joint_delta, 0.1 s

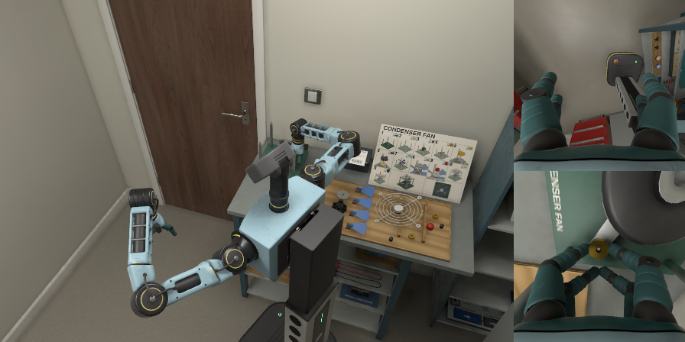R joints 86 96 -100 91 -86 76 -122, 365 -548 47, 0 6 -100, 46 -89 -6, 22, tips 19 -20 131, 19 19 131, -19 7 128, -19 -7 128. L joints 127 79 -91 120 -65 116 -43, 339 321 314, 0 0 -100, 0 -100 0, 112, tips 19 66 131, 19 -66 131, -19 -66 131, -19 66 131. Torso joints 727. Base. Camera -515 736 1457, 49 -54 -69, -77 -64 -4

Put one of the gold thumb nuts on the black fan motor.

R499500499500500498500506t500496500i500504500m500504500r500496500 Lr500500500 B500500500
